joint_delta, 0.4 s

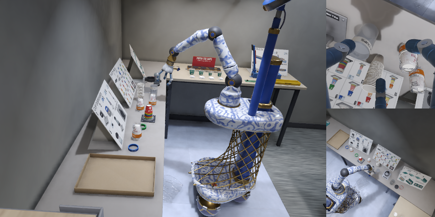R joints 26 26 0 102 1 36 -109, 536 -232 180, 25 -11 -96, 15 99 -8, 81, tips 0 -49 147, 42 24 146, -42 24 147. Torso joints 544. Base. Camera 529 1572 877, 0 -89 -46, -100 -3 7

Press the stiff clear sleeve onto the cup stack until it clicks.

R499500500500499500501500t500500500i500500500m500500500 B504469500
